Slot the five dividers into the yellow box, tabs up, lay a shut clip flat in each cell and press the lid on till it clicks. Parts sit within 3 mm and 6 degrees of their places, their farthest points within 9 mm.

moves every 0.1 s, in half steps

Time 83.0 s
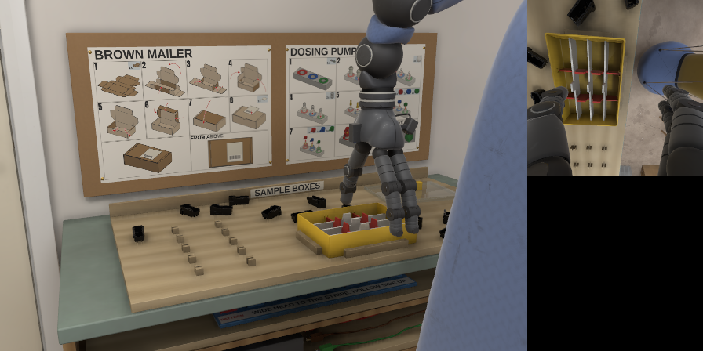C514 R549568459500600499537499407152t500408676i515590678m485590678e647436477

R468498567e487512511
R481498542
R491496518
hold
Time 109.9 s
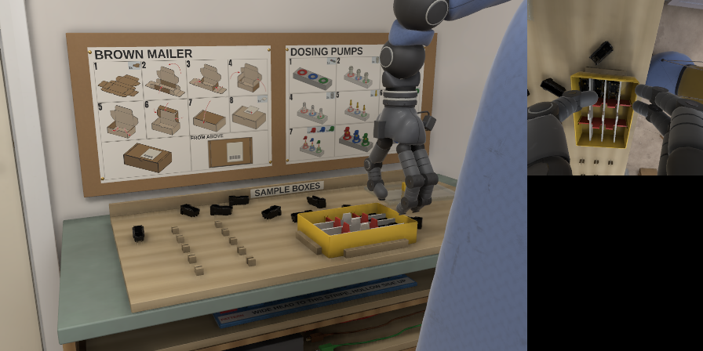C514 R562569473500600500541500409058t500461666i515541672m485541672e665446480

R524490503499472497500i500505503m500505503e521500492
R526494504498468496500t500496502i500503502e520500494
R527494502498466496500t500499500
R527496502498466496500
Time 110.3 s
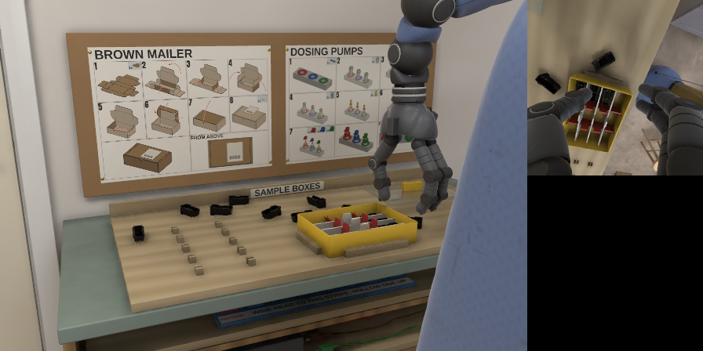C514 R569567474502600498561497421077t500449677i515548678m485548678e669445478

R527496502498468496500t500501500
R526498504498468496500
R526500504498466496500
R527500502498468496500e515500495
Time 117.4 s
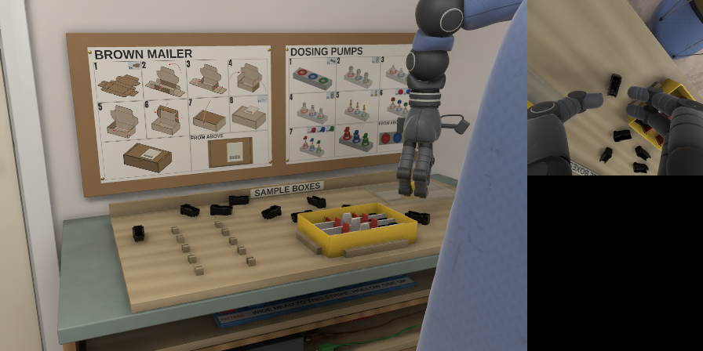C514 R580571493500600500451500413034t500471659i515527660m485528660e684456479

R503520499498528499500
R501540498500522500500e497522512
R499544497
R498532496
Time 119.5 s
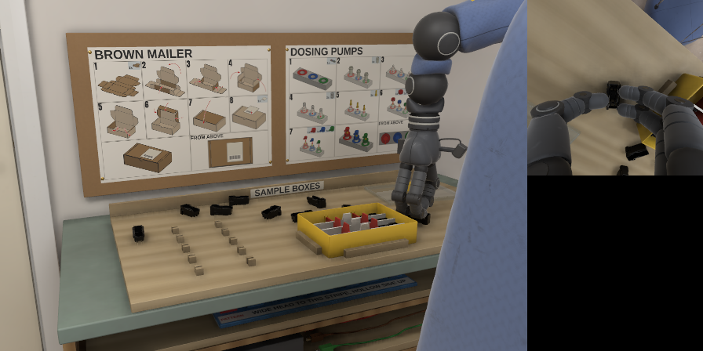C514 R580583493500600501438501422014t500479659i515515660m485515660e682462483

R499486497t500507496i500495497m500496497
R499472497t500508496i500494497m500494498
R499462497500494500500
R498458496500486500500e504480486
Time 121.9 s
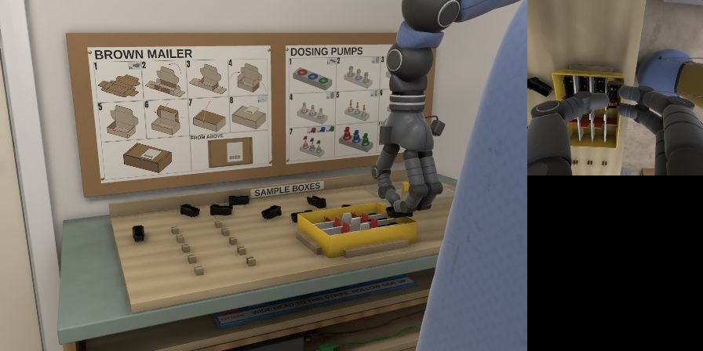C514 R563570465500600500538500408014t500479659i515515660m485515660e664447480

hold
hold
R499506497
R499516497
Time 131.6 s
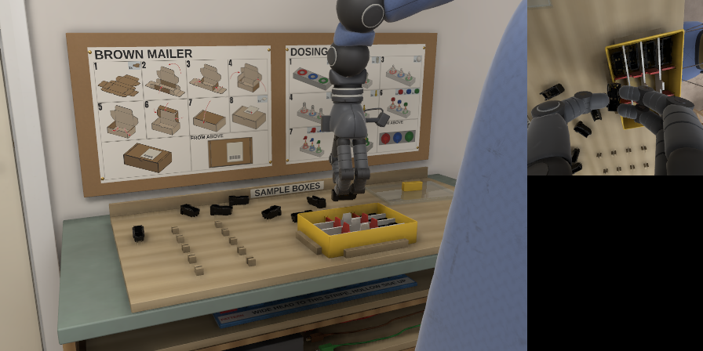C514 R541568486500600500515500401014t500479660i515515660m485515660e644445483

R495498481500462500500e496492495
R496500479500466500500e497496498
R495502481500474500500e496500500
R494506482500484500500e496502502
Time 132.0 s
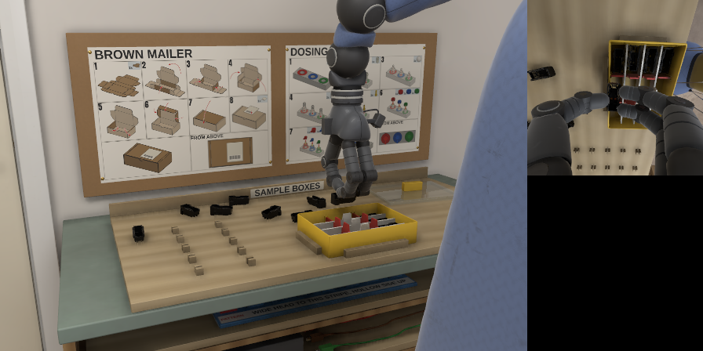C514 R540569483500600500536500407014t500479660i515515660m485515660e642443482

R495506485
R497504489
hold
hold
hold
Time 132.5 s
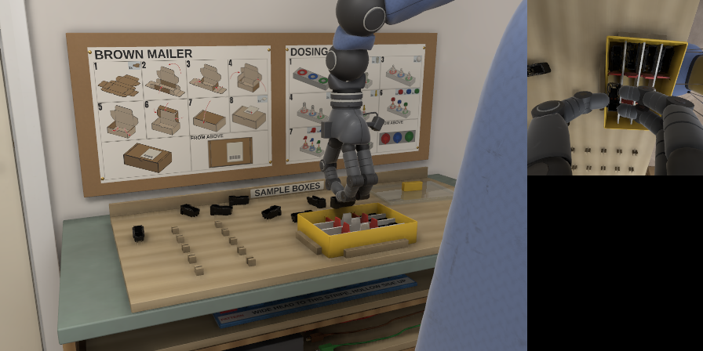C514 R540570481500600500538500407014t500479660i515515661m485515660e641443482

R499508497
R501518498
R501524498501500503500
R501522498t500509495m500495498
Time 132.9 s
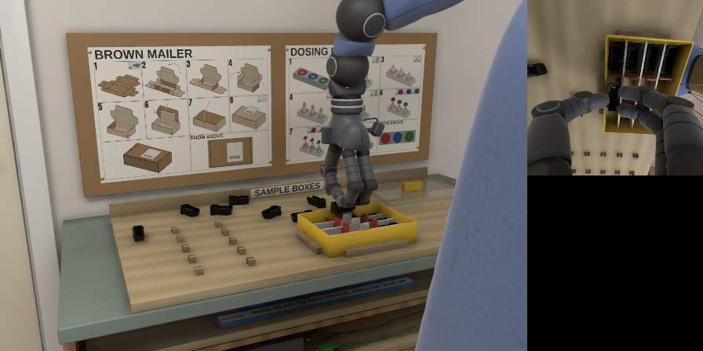C514 R540572482500600500538500407014t500479660i515515661m485515660e641445484

R501512498
hold
hold
hold
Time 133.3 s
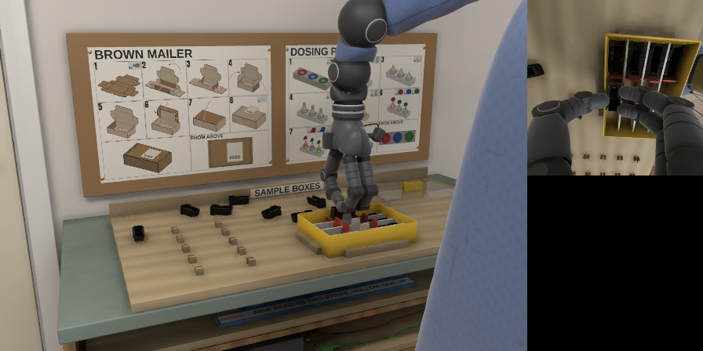C514 R540575482499600500538500407014t500479659i515515661m485515660e642446484

Rt500504498i500496499m500497499
R499496497t500499500i500499500m500499500
R499492497t500498500i500502500m500502500
R498488499t500497500i500503500m500503500
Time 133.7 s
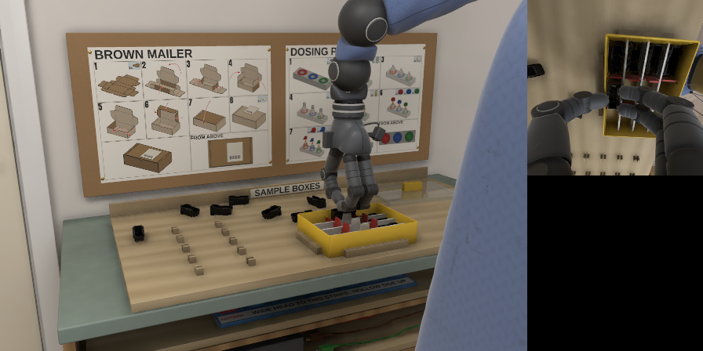C514 R540574482499600500538500407015t500478659i515516661m485516660e642446484

R493480500t500495500i500508500m500507500
R484476507501498498500t500492500i500512500m500511500
R462476519501490498500t500494499i500509499e465488495
R442482533500482500500t500497499e448490496
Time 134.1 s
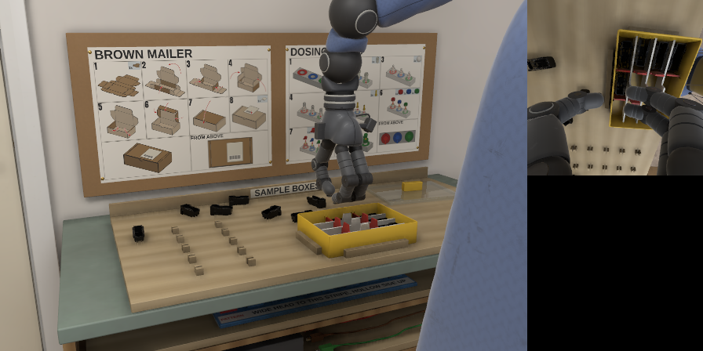C514 R537571484500600500540500409032t500471659i515526661m485525661e638444483

R430490542500472500500e437496499
R429496543500464500500e432502500
R429498543502462501500e430502499
R428500540502462501500e428502498
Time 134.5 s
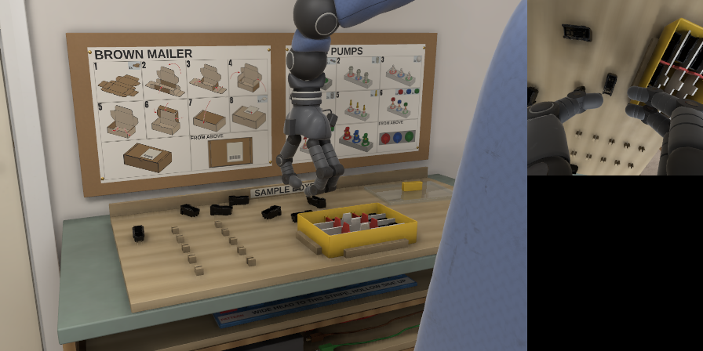C514 R520570495500600499563499423034t500470658i515527660m485527661e624443482

R428502540502462501500e427506497
R431508540502462501500e428512498
R443524535502470501500e437520504
R457540525502480501500
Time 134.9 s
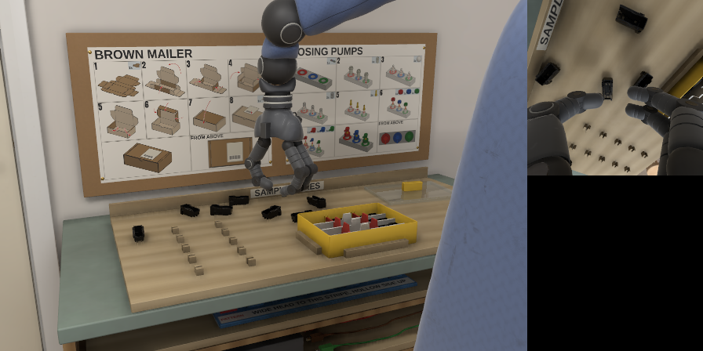C514 R507573503501600499580499440034t500470658i515527660m485528661e609444481

R476544513502490501500
R492534502
R499516497
hold
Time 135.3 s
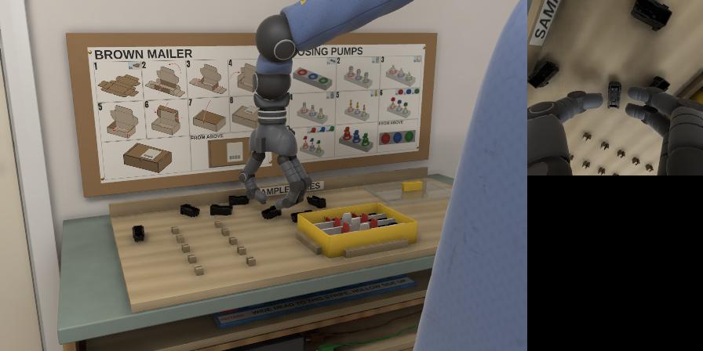C514 R505580504500600500582500442034t500470658i515527660m485528661e604449483

hold
R499498497
R499500497t500505500i500496500m500495499
R498508496t500506500i500495500m500494499
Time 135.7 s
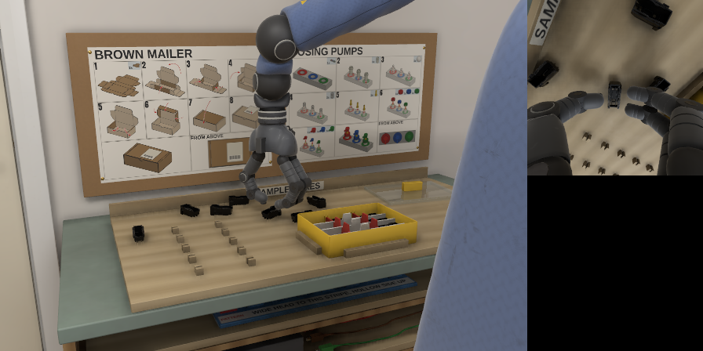C514 R505580504500600500582500442030t500473658i515526660m485525660e604449483

R494514494502502501500i500495500
R494512494t500503500i500495500m500495500
Rt500502500i500495500m500495500
Rt500502500i500495500m500495500
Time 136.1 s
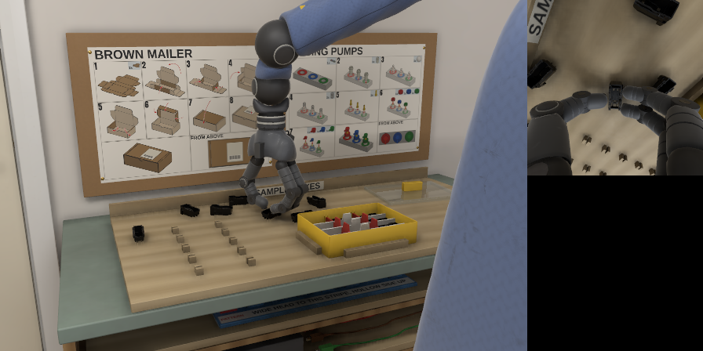C514 R504582504500600501581501442020t500477659i515519660m485519660e604450484

Rt500503500i500495500m500495500
Rt500504500i500495500m500495500
Rt500504500i500495500m500495500
Rt500500499i500499500m500499500
Rt500502498i500498499m500498499
Rt500505496i500496497m500496497
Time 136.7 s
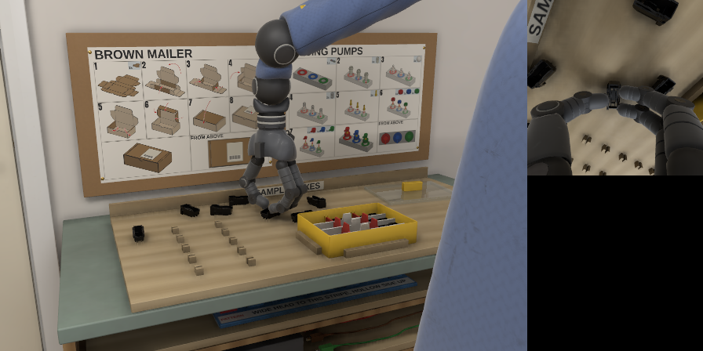C514 R505582504500600501581501442014t500479659i515515660m485515660e604450484

R499496497t500507496i500495497m500495497
R499484497
R499466497500502500500t500508496i500494497m500494497
R503444495500508500500
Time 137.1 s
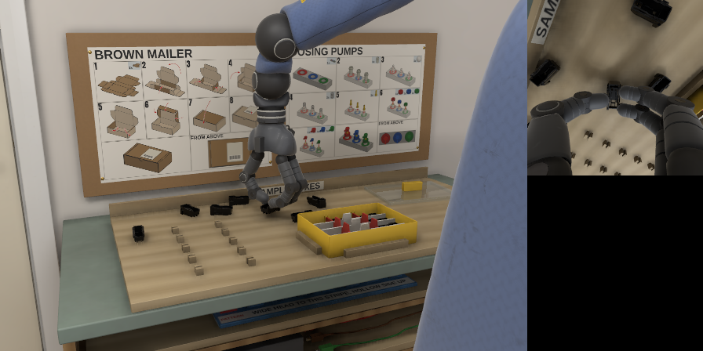C514 R505579504500600500581500441014t500479659i515515660m485515660e605449483

R512432488500514500500e522468483
R536440473500524500500
R558460456500532500500
R578482442498536499500
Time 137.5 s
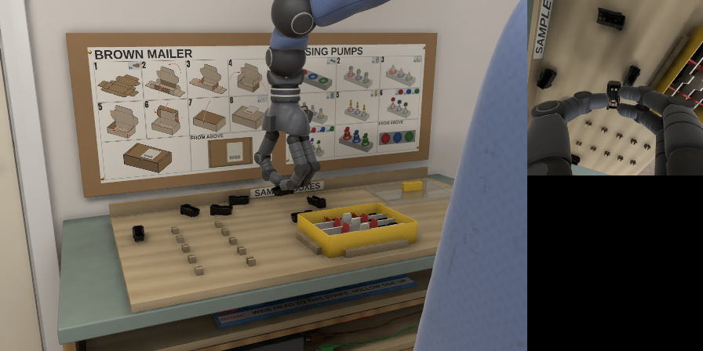C514 R513568497499600501568501427014t500479659i515515660m485515660e614443481

R588492432498536499500e583496506
R591496429498536499500e585496503
R592498427499536497500e583500502
R587500431498532496500e579506501
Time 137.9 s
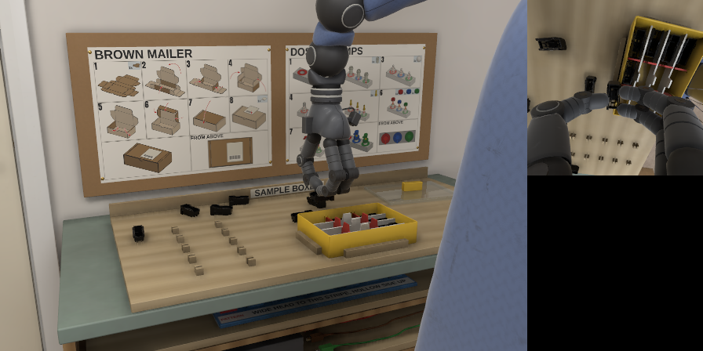C514 R533568483499600501547502412014t500479659i515515660m485515660e633442482

R578502438497526498500e571506499
R558508456498516499500e551508501
R534510472
R514506485499502497500
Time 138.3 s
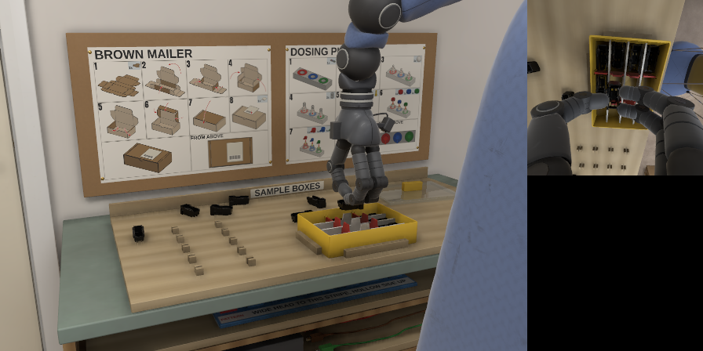C514 R543569475499600501538501407014t500479659i515515660m485515660e644442481

hold
R499498497
hold
R499500497
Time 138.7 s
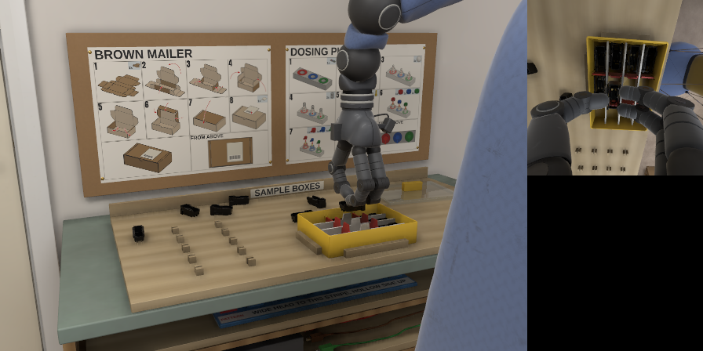C514 R544570474500600500537500407014t500479659i515515660m485515660e644442481

R499510497
R498520496
R498526496498500499500
R498524496
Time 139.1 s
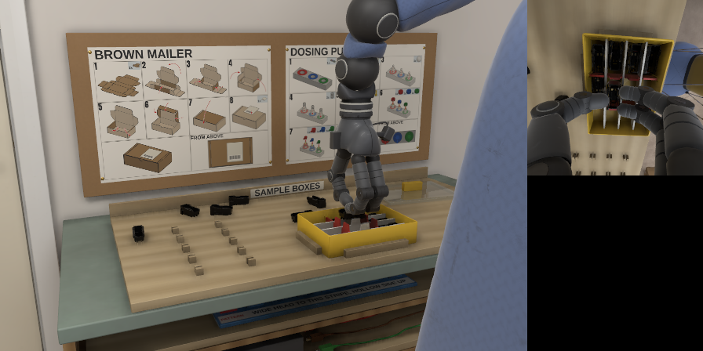C514 R543574474500600499538499407014t500479659i515515660m485515660e643445483

R498514499
R499504497
hold
hold
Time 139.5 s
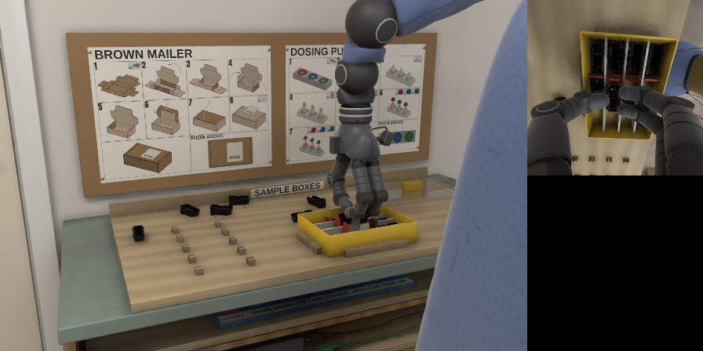C514 R543576474500600500538499407014t500479659i515515660m485515660e642446484

R498496499t500506497i500496498m500495498
R498494499t500502499i500499499m500498499
R499492497t500499500i500501500m500501500
R499488497t500498500i500502500m500502500
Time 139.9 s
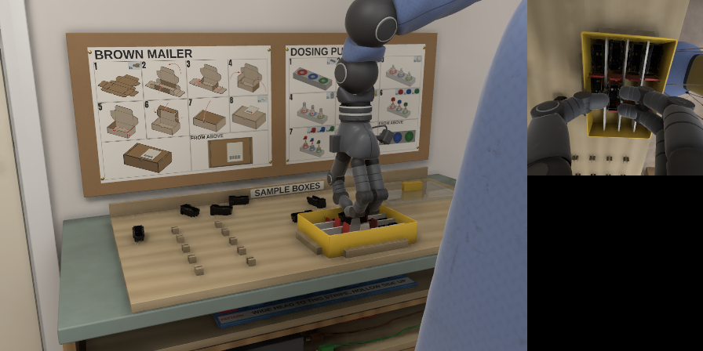C514 R543575474500600500538499407014t500478659i515515660m485515660e642446484

R499480502t500496500i500504500m500504500
R496476510t500491500i500511500m500511500
R492476521500508500500t500494500i500511500m500511500
R490480531500516500500i500508500m500508500e501498498
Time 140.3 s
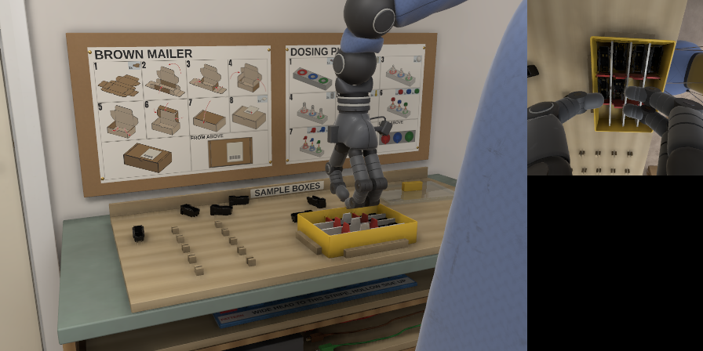C514 R542571478500600499534499406032t500471659i515526660m485526660e643444483

R488488539500526500500e499502502
R488494542500534500500
R488496542501538498500
R488496542503538499500
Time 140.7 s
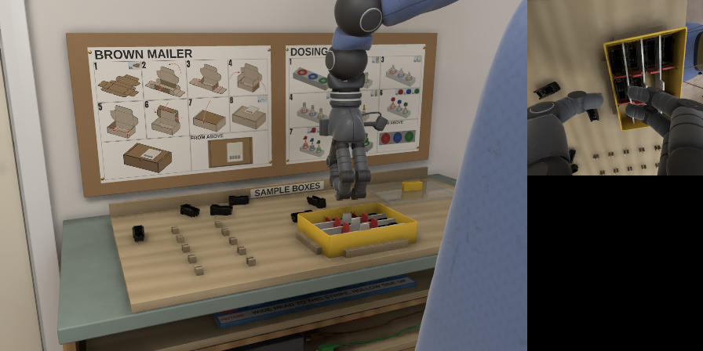C514 R540570486500600499514499401034t500471659i515528660m485528660e642445484

R487496541502538501500
R487498541500538500500
R488498542501538498500e488512509
R488498542501536498500e487508506
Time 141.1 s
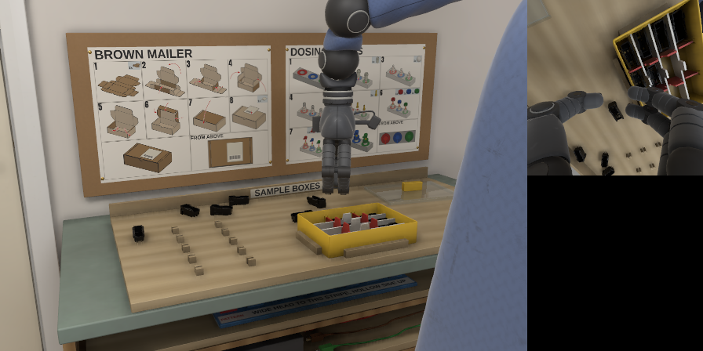C514 R538570496500600499483499402034t500471659i515528660m485528660e641448486

R488496539503536499500
R487498541502538501500
R487498541502538501500
R488498542500538500500
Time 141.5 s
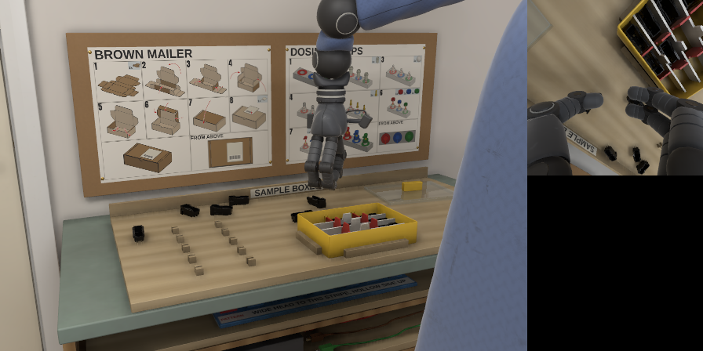C514 R535570506500600499456499410034t500471659i515528660m485528660e638451487

R488496542501536498500
R488498542503536499500e483512508
R487502541503538499500e483514508
R488504539502538501500e484518511
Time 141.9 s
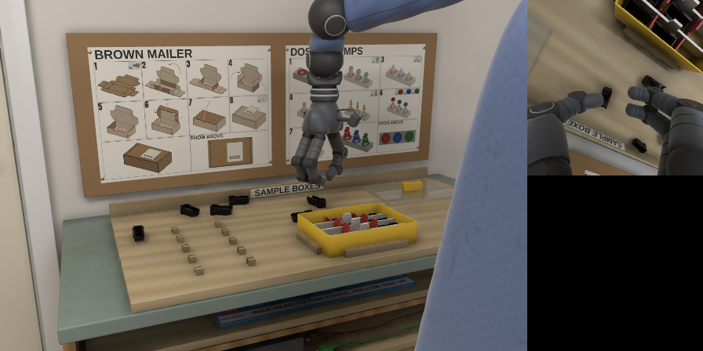C514 R533570515500600500434500425034t500471659i515528660m485528660e635453489

R489508538500536500500
R490514536500536500500
R492526528503528499500
R493534519503518499500
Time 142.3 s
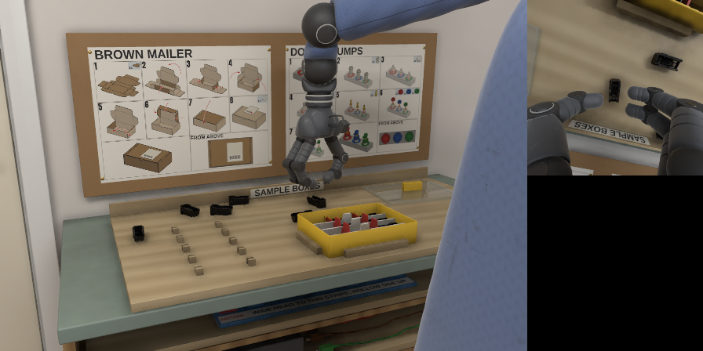C514 R531575522500600500418500442034t500471659i515528660m485528660e632458492

R495532509502508501500
R497528501
R501514498
R500504496500500500500
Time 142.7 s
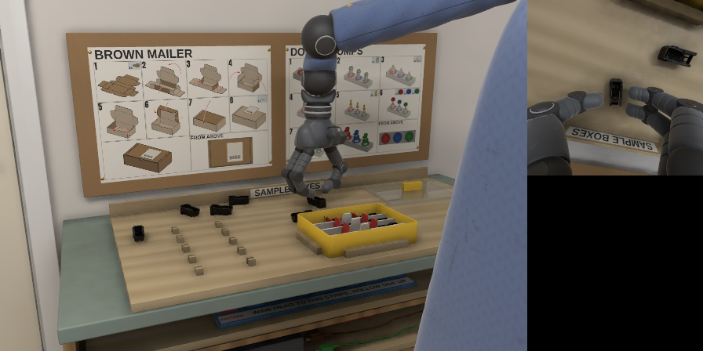C514 R531580523500600500417500444034t500471659i515528660m485528660e631462494

hold
hold
R500506496501498498500t500506500i500496500m500496500
R499514494501494498500t500507500i500495500m500495500
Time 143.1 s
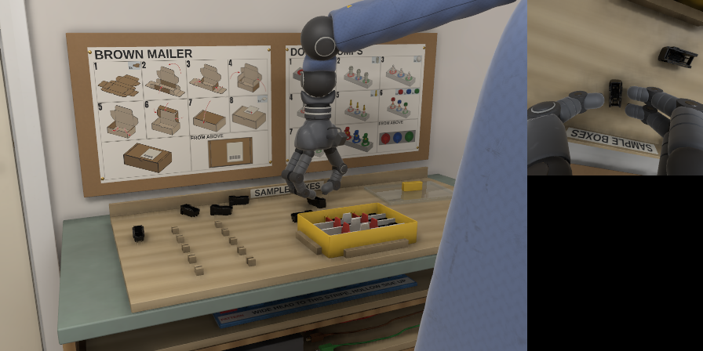C514 R531581523501600500418500443030t500474659i515526660m485526660e631462494

Ri500495500m500495500
Ri500495500m500495500
R499496497t500502500i500495500m500495500
Rt500502500i500495500m500495500
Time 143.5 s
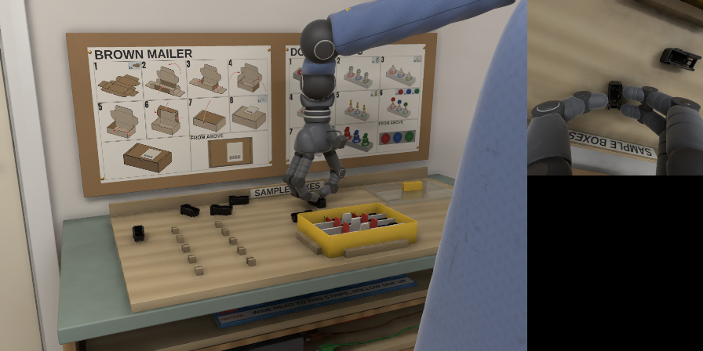C514 R531582523501600500419501442019t500478659i515520660m485520660e630463494

Rt500503500i500495500m500495500
Rt500504500i500495500m500495500
Rt500504500i500495500m500495500
Rt500500498i500499499m500499499
Rt500503497i500498498m500497498
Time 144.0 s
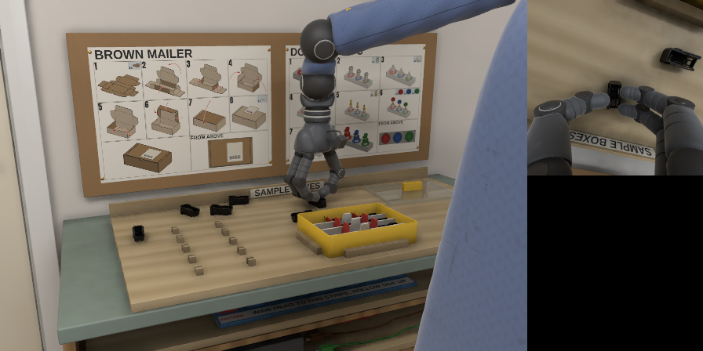C514 R531582523501600500419501442014t500480660i515516661m485516661e630463494

R499496497t500506496i500496497m500496497
R499484497t500507496i500495497m500495497e502492497
R499468497502498501500t500508496i500494497m500494497e502484492
R500452496500492500500e503476488
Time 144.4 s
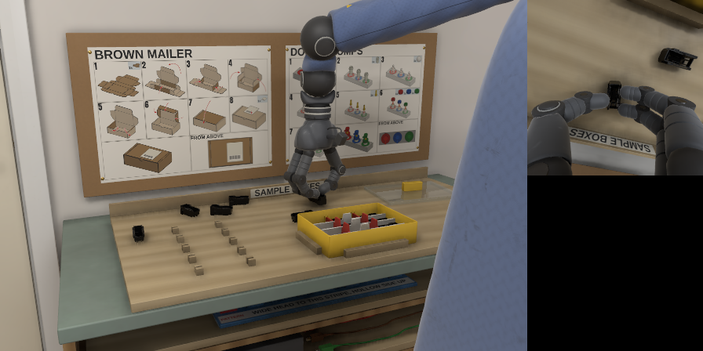C514 R531579523500600501419501442014t500480659i515516660m485516660e631461493

R502446492500484500500e504474486
R504446482500474500500e508470484
R508456465500464500500e512472484
R511470451500460500500e518476485
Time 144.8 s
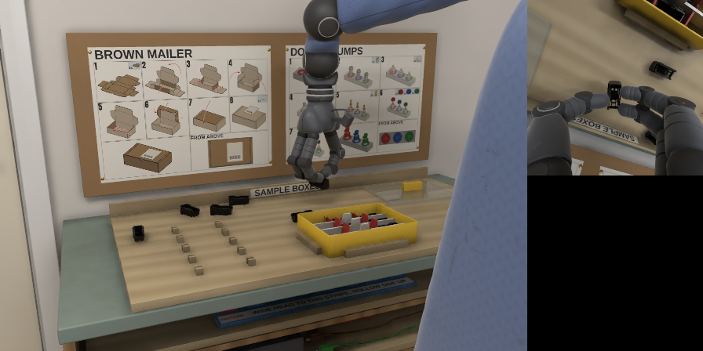C514 R531570520500600500428500431014t500480659i515516660m485516660e633454489

R516484444500460500500e519482488
R515494441500462500500e520486491
R515498441500462500500
R515498441498460499500
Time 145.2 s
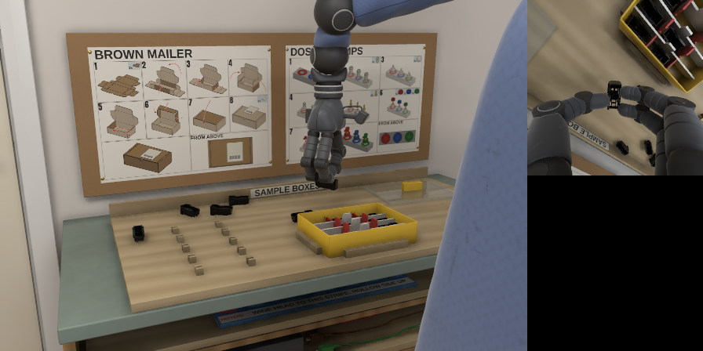C514 R535568507500600501454501411014t500480659i515516660m485516660e638450487

R516496439498460499500
R516496439500460500500
R516496439500460500500e517488492
R516498439498460499500e513486489
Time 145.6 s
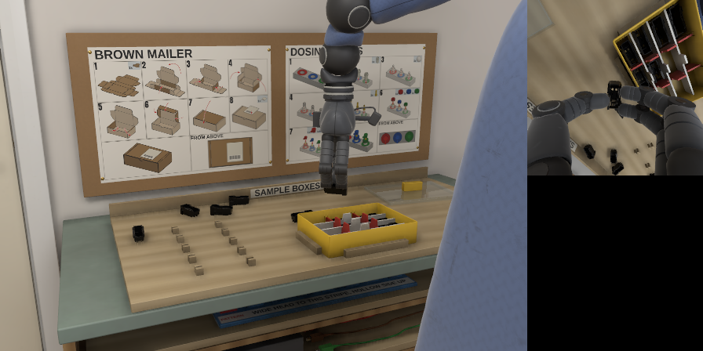C514 R538568497500600501478501402014t500480659i515516660m485516660e642447485

R515498441498462499500
R515498441498462499500
R515496441500462500500
R515498441500460500500
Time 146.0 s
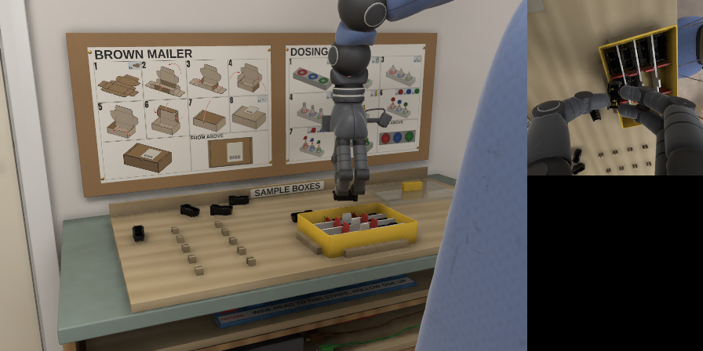C514 R541568485500600501506501400014t500480659i515516660m485516660e644444483

R515498441498460499500e511490493
R515498441498466499500e510490492
R514500443500472500500e510494495
R513506452500482500500e510500499
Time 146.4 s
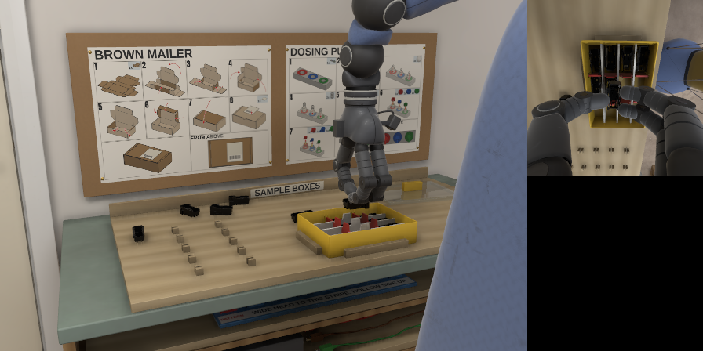C514 R545568471500600501535501406014t500480659i515516660m485516660e646442480

R509510466e504506505
R504508482e503508507
R500502493497500501500e505506503
Re506504501
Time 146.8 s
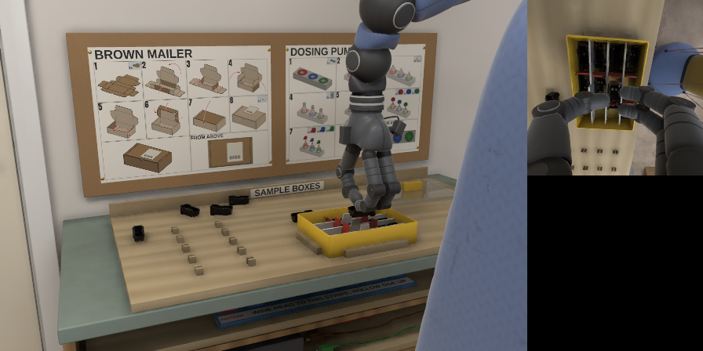C514 R546570467500600501538501407014t500480659i515516660m485516660e646442481

hold
R499498497
R498508496
R498520496
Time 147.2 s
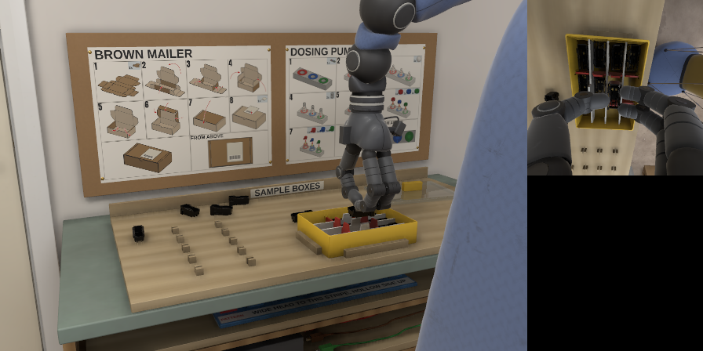C514 R546570467500600500538500407014t500480659i515516660m485516660e646442481

R498526496501500498500
R498522496
R498512496
hold
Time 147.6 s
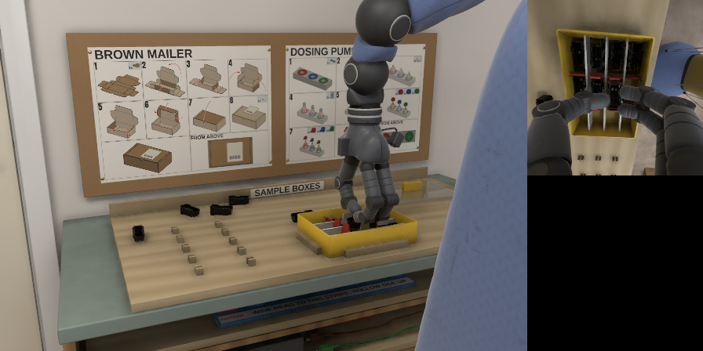C514 R546575467500600500538500407014t500480659i515516660m485516660e643445483

R499498497
hold
Rt500506497i500496498m500495498
R499496497t500502499i500498499m500498499
R499494497t500499500i500501500m500501500
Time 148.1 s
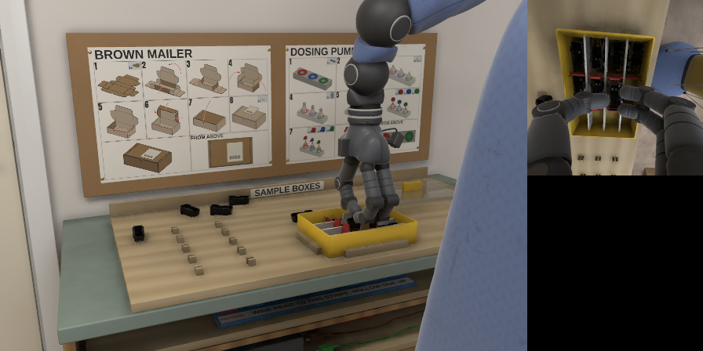C514 R546575467500600500538500407014t500480659i515516660m485516660e644445483

R499492497t500498500i500502500m500502500
R499488497t500496500i500504500m500504500
R499478497t500491500i500510500m500510500
R499472497t500493500i500510500m500510500
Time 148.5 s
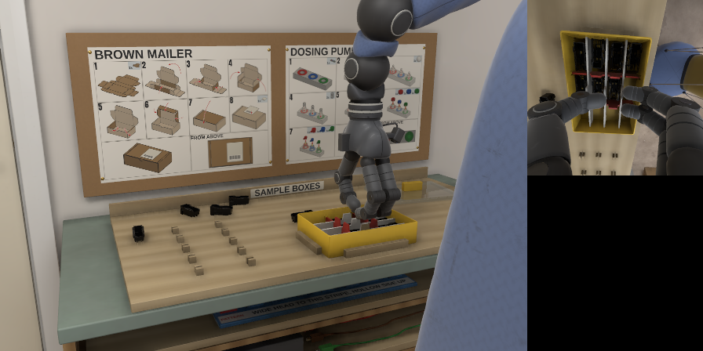C514 R546572467500600500538500407027t500473659i515523660m485522660e644444482

R498478499
hold
hold
hold
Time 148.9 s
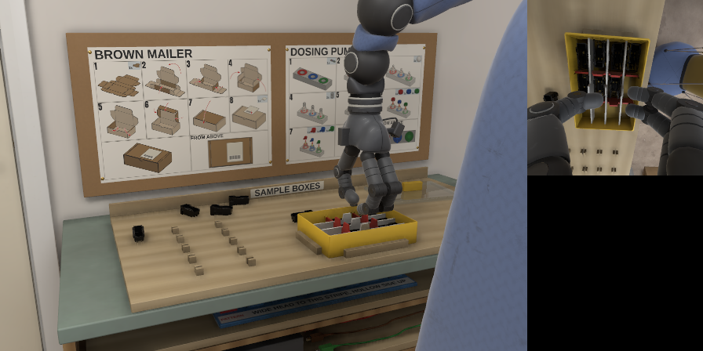C514 R546571467500600500538500407035t500471659i515528660m485528660e645443481

R494488501t500498500i500503500m500503500
R488480512t500492503i500511506m500511506
R472478534502500501500t500488511i500514516m500515516e486492496
R454486556503500502500t500483516i500513514m500513514e469496500
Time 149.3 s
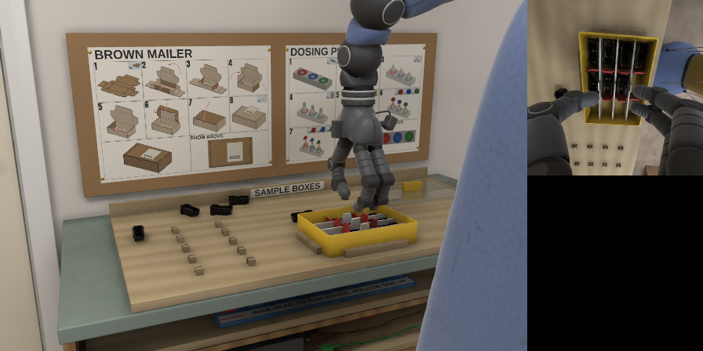C514 R542567472500600501538501407057t500461667i515541671m485541672e644441481

R441492574506498501500t500488513e457502504
R436496581508498502500i500506504m500506504e453510508
R435496582509498505500t500498502e453510508
R435498582509498505500i500503502e452512510
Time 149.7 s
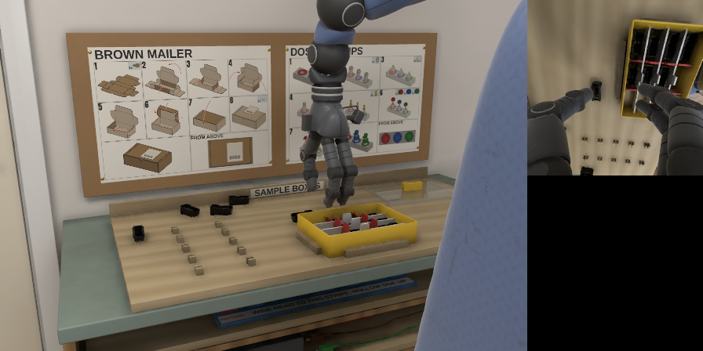C514 R529567490498600505539505408075t500451677i515548677m485549678e634442481

R439504577510498504500t500499500e449514511
R445510567t500499500e452518513
R464516544e467520512
R483518520e483520513
